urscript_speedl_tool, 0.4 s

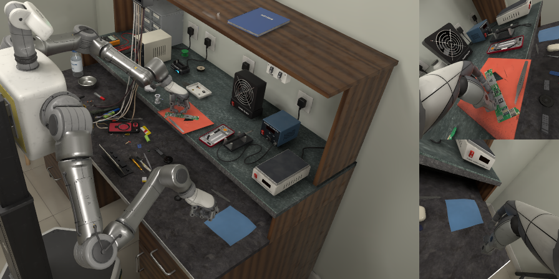R 79 1207 1025, 0 100 0, 100 0 -9, 8, tips 17 33 122, 19 68 124, 7 47 80, -11 44 71. L -40 1165 1595, 4 99 -11, -100 5 8, 0, tips 18 -40 122, 19 -62 123, 7 -47 72, -11 -45 64. Base. Camera 1341, 5 63 77, 100 -9 0

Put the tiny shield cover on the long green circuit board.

speedl(in_tool([0.000, 0.000, 0.000, 0.00, 0.00, 0.00]), a=5) # right
rq_move(235) # right
set_thumb([0.000, 0.000, 0.000]) # right
set_index([0.000, 0.000, 0.000]) # right
set_middle([0.000, 0.000, 0.000]) # right
set_ring([0.000, 0.000, 0.000]) # right
speedl(in_tool([0.001, 0.000, 0.003, 0.00, 0.00, 0.00]), a=5) # left
rq_move(255) # left
set_thumb([0.000, 0.000, 0.000]) # left
set_index([0.000, 0.000, 0.000]) # left
set_middle([0.000, 0.000, 0.000]) # left
set_ring([0.000, 0.000, 0.000]) # left
set_base([0.000, 0.000, 0.000])
